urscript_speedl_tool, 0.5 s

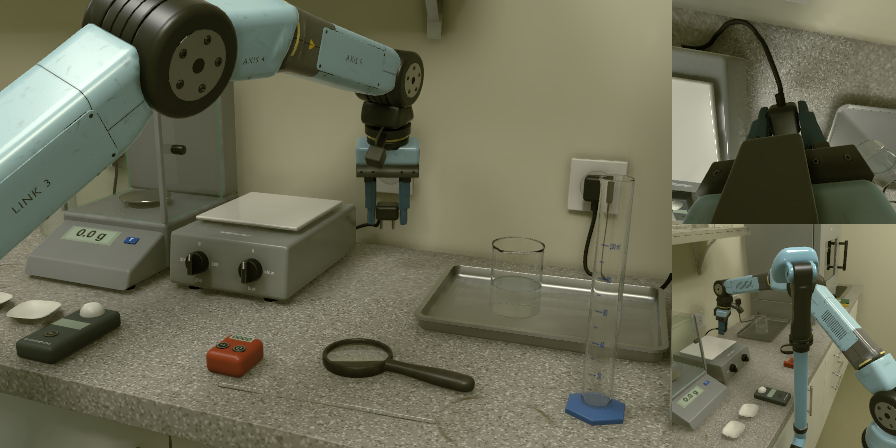R 80 314 1159, 2 98 18, 100 -1 -8, 40. Camera 408, 0 27 96, 100 1 0

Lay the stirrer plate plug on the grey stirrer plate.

speedl(in_tool([0.081, -0.176, -0.098, -0.08, -0.05, 0.63]), a=5)
rq_move(168)
